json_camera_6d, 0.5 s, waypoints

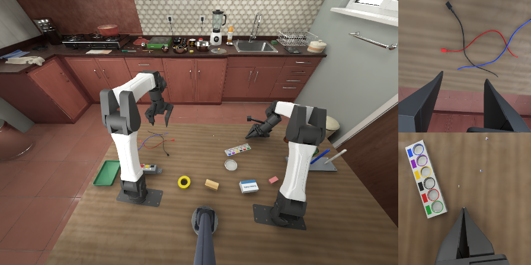R 288 29 799, -47 64 61, -17 -74 65, 2. L -217 -44 732, 0 67 75, -99 -10 9, 75. Camera 643, 0 -66 -75
{"right": {"position": [0.288, 0.029, 0.799], "rotation": [-0.866, -0.201, -0.457, -0.173, -0.739, 0.652], "gripper": 0.002}, "left": {"position": [-0.217, -0.044, 0.732], "rotation": [-0.133, 0.739, -0.661, -0.991, -0.101, 0.086], "gripper": 0.075}}

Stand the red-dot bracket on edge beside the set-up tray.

{"right": {"position": [0.289, 0.034, 0.805], "rotation": [-0.864, -0.201, -0.462, -0.171, -0.745, 0.644], "gripper": 0.000}, "left": {"position": [-0.217, -0.044, 0.732], "rotation": [-0.133, 0.739, -0.661, -0.991, -0.101, 0.086], "gripper": 0.075}}
